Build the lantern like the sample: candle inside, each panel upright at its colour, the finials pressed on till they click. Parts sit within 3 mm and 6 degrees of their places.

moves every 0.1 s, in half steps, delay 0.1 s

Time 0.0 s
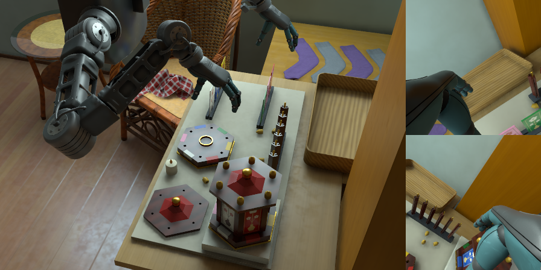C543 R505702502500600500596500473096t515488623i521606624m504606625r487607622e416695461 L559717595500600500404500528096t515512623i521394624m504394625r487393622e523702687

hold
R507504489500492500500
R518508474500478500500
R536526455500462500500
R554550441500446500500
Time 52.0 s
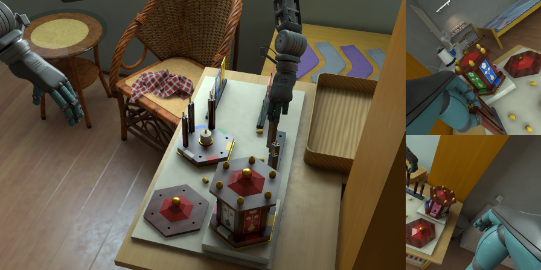C543 R416668454500600500590500456096t515488623i521606624m504606625r487607622e321654503 L549730519498599488525512596006t516464624i524442625m506444625r490458557e553646626

L397470533502502502500
L387490524502504502500
L384510516
L385526506
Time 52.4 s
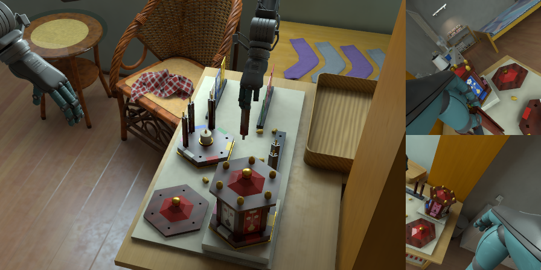C543 R416668454500600500590500456096t515488623i521606624m504606625r487607622e320653503 L527726526498599489527511596006t516464624i524442625m506444625r490458556e554638632

L390536496500502500500
L399544487
L407546482
L427542483
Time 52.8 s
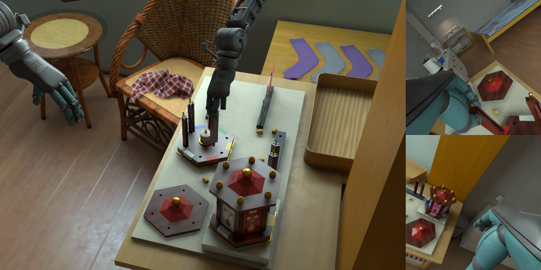C543 R416668454500600500590500456096t515488623i521606624m504606625r487607622e320653503 L504734525497599489528511595006t516464624i524442625m506444625r490458556e552650627

L451534488
L477518492t500486495i498508497m500508496r500499500
hold
hold
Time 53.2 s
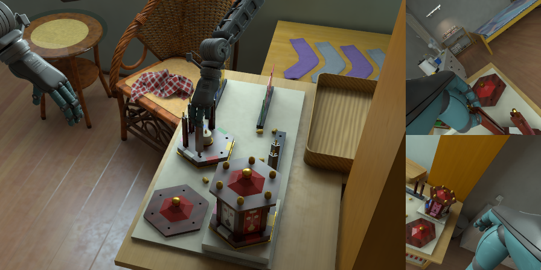C543 R416668454500600500590500456096t515488623i521606624m504606625r487607622e320653503 L494740522497599489528511596005t516463623i524442625m506444625r490457556e548659621

hold
L502502498502502498500e503492488
L502502496506504497500e506484480
L502502496
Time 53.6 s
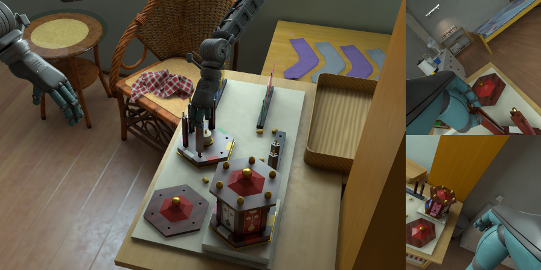C543 R416668454500600500590500456096t515488623i521606624m504606625r487607622e321653503 L495740522498600491529510595005t516463623i524442625m506444625r490457556e548659621

L500504500
L500514502
L500522500
L500526500
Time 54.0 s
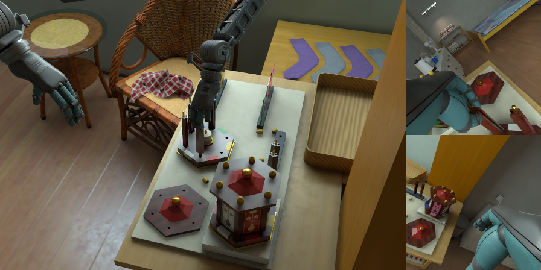C543 R416668454500600500590500456096t515488623i521606624m504606625r487607622e321654503 L495742522499600492529508595005t516463623i524442625m506444625r490457556e548658619

L500524502
L500514500
hold
L500500500
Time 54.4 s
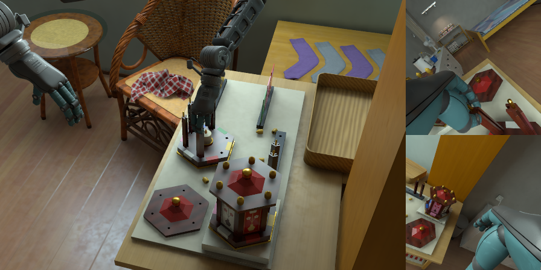C543 R416668454500600500590500456096t515488623i521606624m504606625r487607622e321654503 L495746522499600492529508595005t516463623i524443625m506444625r490457556e547661618

hold
Lt499490497i498506498m500506497
L500502500t500496499i499502499m500502499
Lt500501500i500499500m500499500
Lt500503500i501497500m500497500
Lt500503500i500497500m500496500
